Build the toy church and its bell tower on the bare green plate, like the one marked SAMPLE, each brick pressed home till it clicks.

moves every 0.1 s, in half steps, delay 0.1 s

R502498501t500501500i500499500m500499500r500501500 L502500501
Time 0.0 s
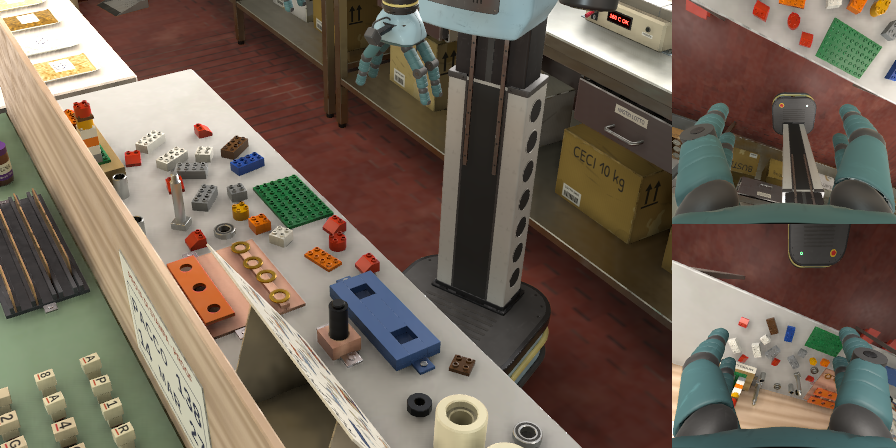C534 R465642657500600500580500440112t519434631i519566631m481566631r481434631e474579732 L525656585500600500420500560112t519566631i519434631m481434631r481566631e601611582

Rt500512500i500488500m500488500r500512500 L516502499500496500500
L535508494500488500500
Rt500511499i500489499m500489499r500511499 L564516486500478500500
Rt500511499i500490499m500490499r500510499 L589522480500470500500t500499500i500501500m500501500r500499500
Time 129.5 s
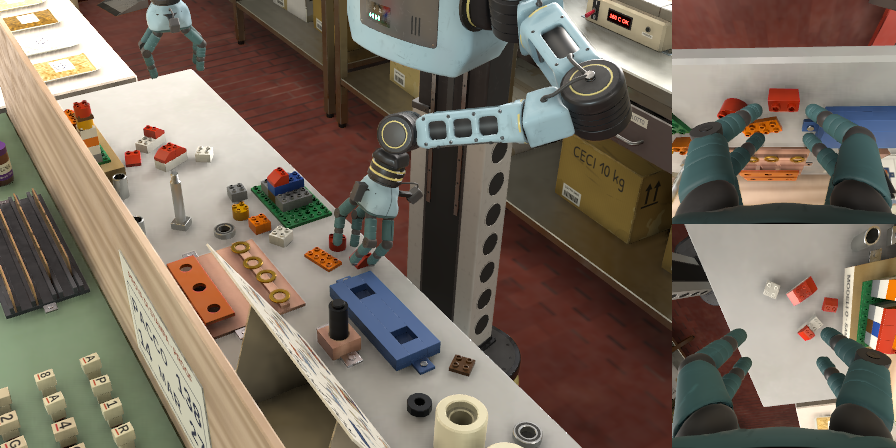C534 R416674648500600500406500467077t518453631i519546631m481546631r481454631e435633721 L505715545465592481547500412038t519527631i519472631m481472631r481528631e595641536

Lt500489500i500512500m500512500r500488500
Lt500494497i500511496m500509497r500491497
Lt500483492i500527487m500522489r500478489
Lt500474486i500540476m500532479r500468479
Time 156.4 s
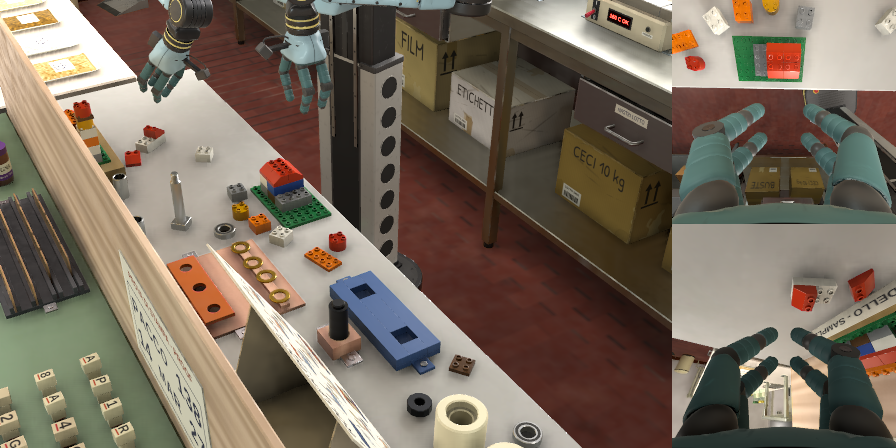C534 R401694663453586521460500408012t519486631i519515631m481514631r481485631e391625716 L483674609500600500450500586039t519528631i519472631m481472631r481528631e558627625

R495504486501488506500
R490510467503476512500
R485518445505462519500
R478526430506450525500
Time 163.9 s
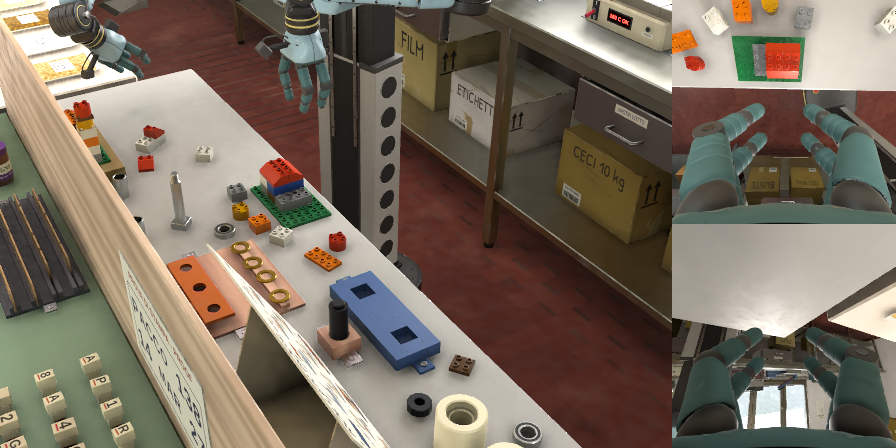C534 R378701711537573558416500554044t519470631i519531631m481530631r481469631e371628748 L483674610500600500450500586039t519528631i519472631m481472631r481528631e558627625

hold
hold
hold
hold
B503503500
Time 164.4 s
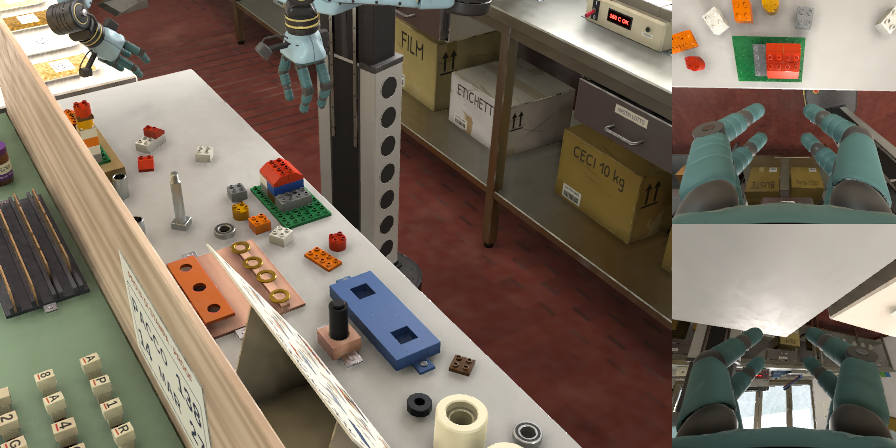C534 R377701712538573557418500557044t519470631i519531631m481530631r481469631e370628749 L483674609500600500450500586039t519528631i519472631m481472631r481528631e558627625

B512511500
R500500500 B522520500
B526524501
B522519501
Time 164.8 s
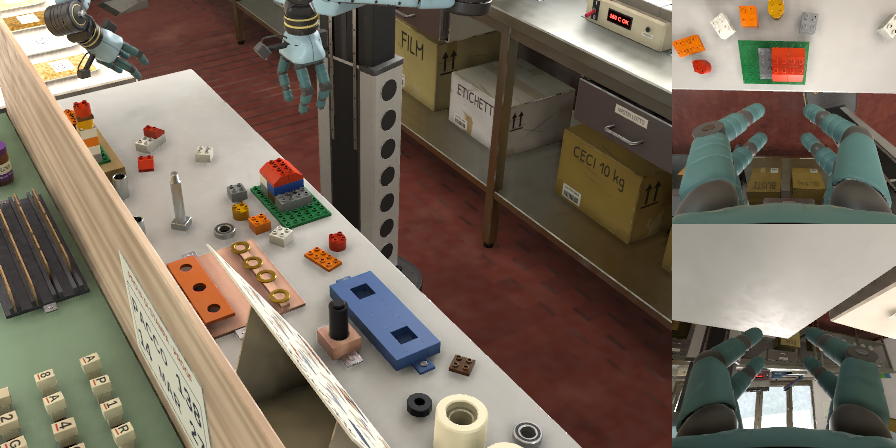C534 R377701705539573556418500557044t519470631i519531631m481530631r481469631e370628738 L483673602500600499450500586039t519528631i519472631m481472631r481528631e557627615

B511509500
hold
hold
hold
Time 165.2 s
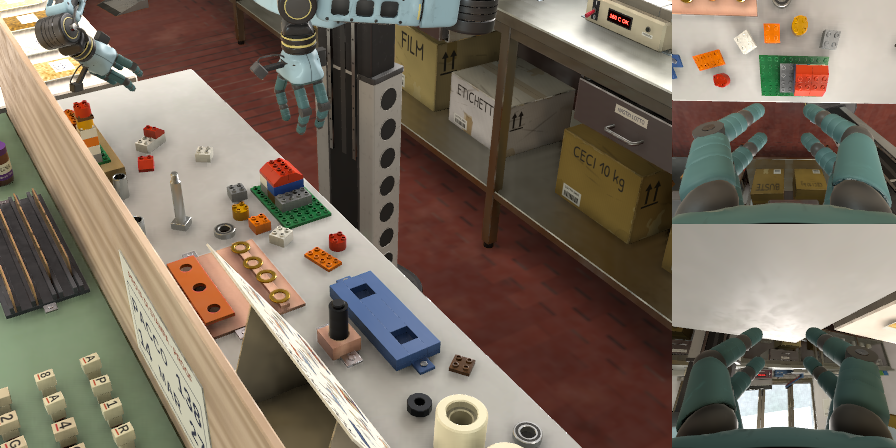C534 R376701696538573557417499556044t519470631i519531631m481530631r481469631e369628735 L482675593500600501449499586039t519528631i519472631m481472631r481528631e557627611

hold
hold
hold
hold
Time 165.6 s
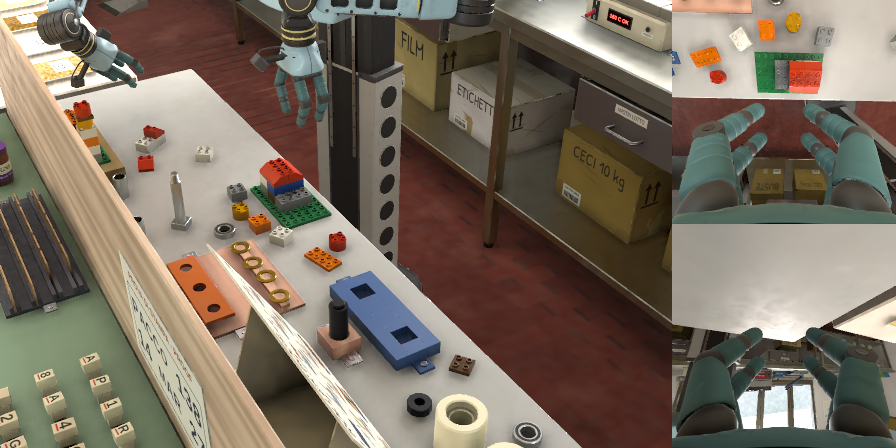C534 R376701698538573557417500556044t519470631i519531631m481530631r481469631e370628735 L482674595500600500449500586039t519528631i519472631m481472631r481528631e557627611

hold
hold
hold
hold
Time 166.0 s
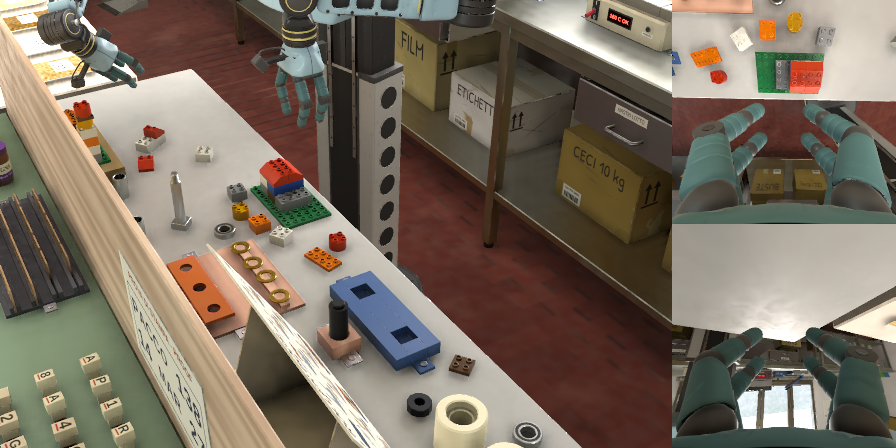C534 R377701698538573556417500556044t519470631i519531631m481530631r481469631e370628735 L483673596500600500449500586039t519528631i519472631m481472631r481528631e557627611

hold
Re499516504 Le497500498
Re499530512 Le500500500
Re498544516
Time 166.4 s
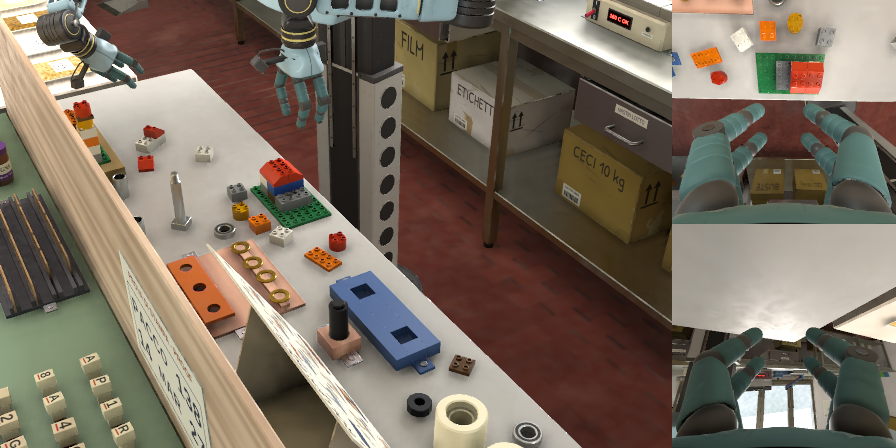C534 R376701698538573557417500556044t519470631i519531631m481530631r481469631e369630736 L483674595500600500449500586039t519528631i519472631m481472631r481528631e557627611

R502500501500504500500e500542513
R506500489500514500500e502538507
R511500476499528502500
R518500461499544502500
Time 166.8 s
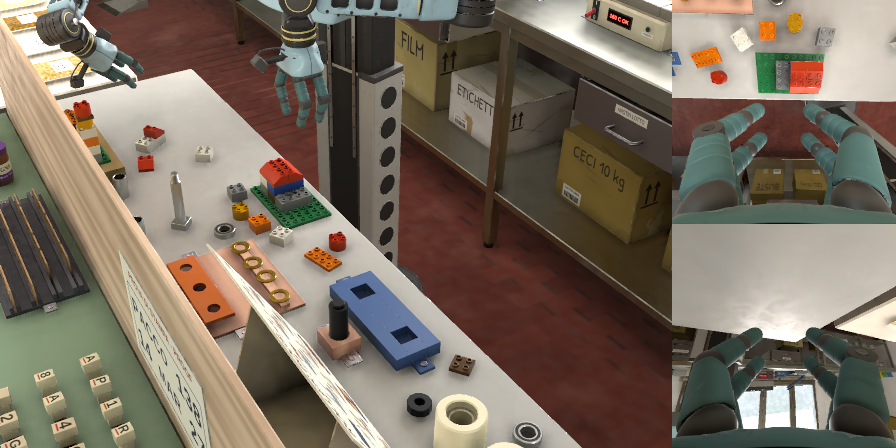C534 R377701697541573554420500561044t519470631i519531631m481530631r481469631e369637738 L482674595500600500449500586039t519528631i519472631m481472631r481528631e557627611

R521498448498556503500
R523498442496564502500
R524500440496566502500
R525500438498566503500
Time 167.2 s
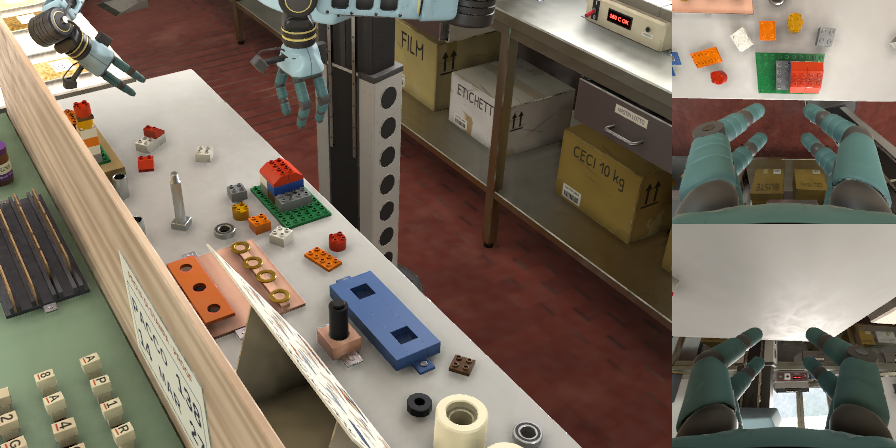C534 R381701686556575536446499584044t519470631i519531631m481530631r481469631e370639738 L482674595500600500449500586039t519528631i519472631m481472631r481528631e557627611

R525500438499566502500
R525498438498568503500
R522498439498568503500
R522498439498568503500
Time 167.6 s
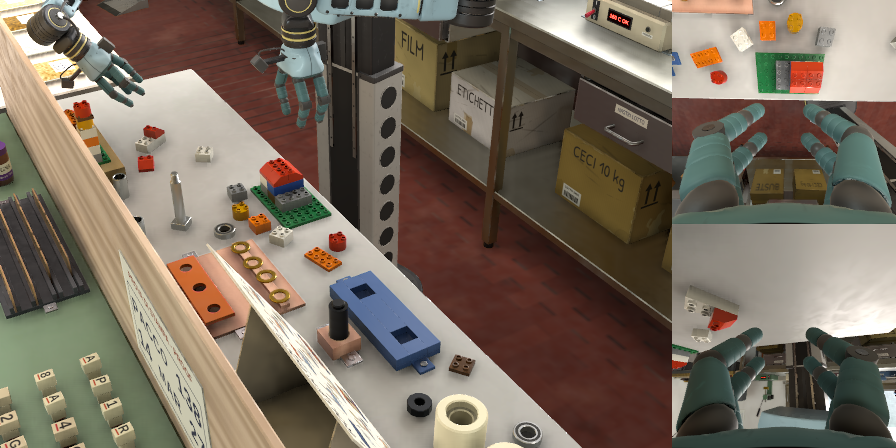C534 R386701674564576510485499599044t519470631i519531631m481530631r481469631e369640741 L482674595500600500449500586039t519528631i519472631m481472631r481528631e557627611

R522500439498566503500
R524498437500566503500e498496519
R524498437500566503500e498492516
R524498437500568503500e497490510
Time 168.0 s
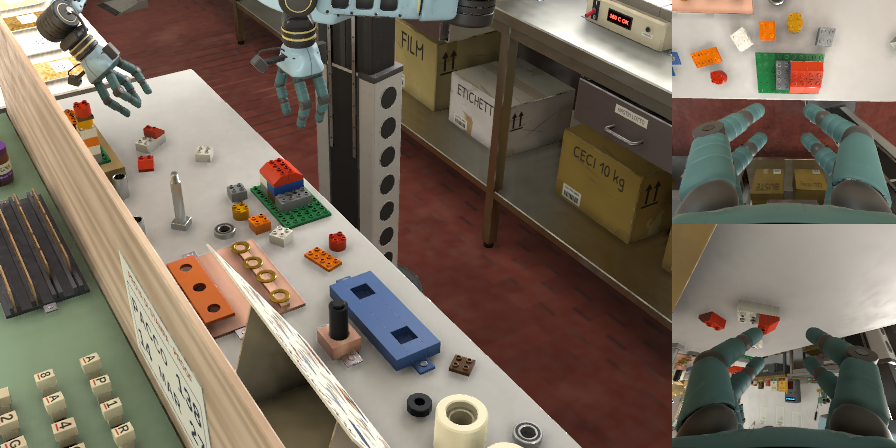C534 R390701662561577484527499596044t519470631i519531631m481530631r481469631e369639744 L482674595500600500449500586039t519528631i519472631m481472631r481528631e557627611

R524500437499568504500e497488510
R521498438499568504500e498486496
R521500438500566503500e499480492
R521500438500566503500
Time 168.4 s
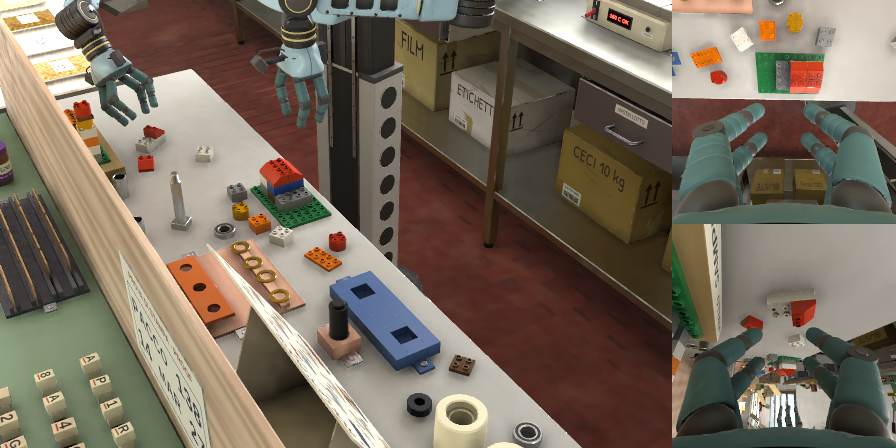C534 R393701649547579461564499577044t519470631i519531631m481530631r481469631e368637744 L482674595500600500449500586039t519528631i519472631m481472631r481528631e557627611

R521502438500566503500
R521504438500566503500
R520508442500564503500
R518510451502556501500
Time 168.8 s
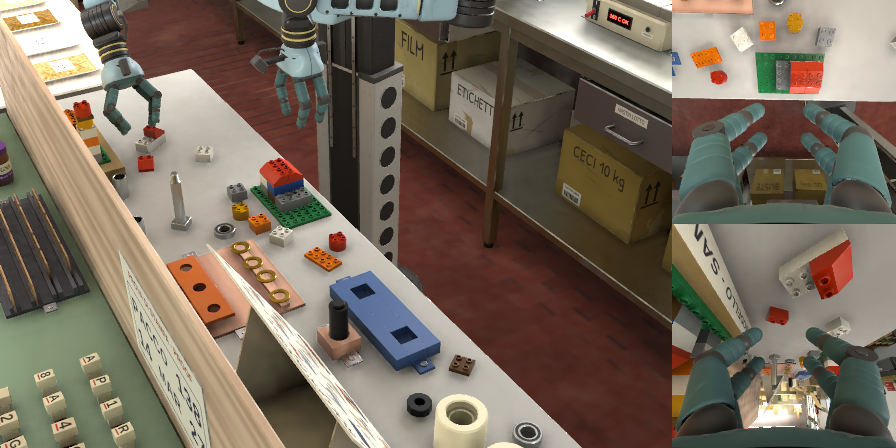C534 R396702637527580447590499544044t519470631i519531631m481530631r481469631e369630736 L482674595500600500449500586039t519528631i519472631m481472631r481528631e557627611

R514512463502546501500
R510516477500532500500
R506516489499520502500
hold
